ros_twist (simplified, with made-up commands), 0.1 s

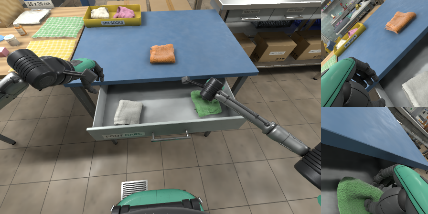R 564 -272 720, 11 -8 -99, 82 -55 13, 26, tips 19 32 125, 23 73 125, 3 74 124, -13 96 122, -26 93 108. L 512 179 889, 14 -4 -99, -96 23 -15, 37, tips 15 -21 124, 21 -72 125, 4 -73 125, -12 -73 122, -28 -75 109. Base. Head -5 47. Camera 136 -13 1267, 57 -5 -82, -8 -100 1

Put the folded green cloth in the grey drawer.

right_twist: {linear: {x: 0.000, y: 0.000, z: 0.000}, angular: {x: 0.00, y: 0.00, z: 0.00}}
right_gripper: {position: 0.003}
right_thumb: {thumb_x: 0.000, thumb_y: 0.000, thumb_z: 0.000}
right_index: {index_x: 0.002, index_y: -0.035, index_z: -0.014}
right_middle: {middle_x: 0.003, middle_y: -0.032, middle_z: -0.003}
right_ring: {ring_x: 0.000, ring_y: 0.000, ring_z: 0.000}
right_little: {little_x: 0.000, little_y: 0.000, little_z: 0.000}
left_twist: {linear: {x: 0.000, y: 0.000, z: 0.000}, angular: {x: 0.00, y: 0.00, z: 0.00}}
left_gripper: {position: 0.037}
left_thumb: {thumb_x: 0.000, thumb_y: 0.000, thumb_z: 0.000}
left_index: {index_x: 0.000, index_y: 0.000, index_z: 0.000}
left_middle: {middle_x: 0.000, middle_y: 0.000, middle_z: 0.000}
left_ring: {ring_x: 0.000, ring_y: 0.000, ring_z: 0.000}
left_little: {little_x: 0.000, little_y: 0.000, little_z: 0.000}
cmd_vel: {linear: {x: 0.000, y: 0.000}, angular: {z: 0.00}}
head: {pan: 0.00, tilt: 0.00}
